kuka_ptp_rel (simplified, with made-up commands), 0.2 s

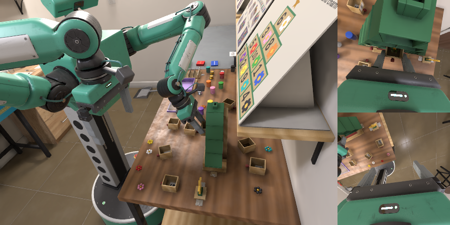R joints -14 129 31 112 -50 87 -144, 461 -350 400, 0 0 -100, 0 -100 0, 110. L joints 107 7 -113 106 70 -76 114, 566 -39 150, 50 10 -86, 19 -98 0, 47. Torso joints 609. Base. Camera 781 -629 697, -41 69 -59, 90 41 -14

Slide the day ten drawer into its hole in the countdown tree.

L: PTP_REL {A1 -0.14, A2 0.30, A3 -0.06, A4 -0.60, A5 -0.06, A6 0.29, A7 -0.79}
L: GRIP(37.3)
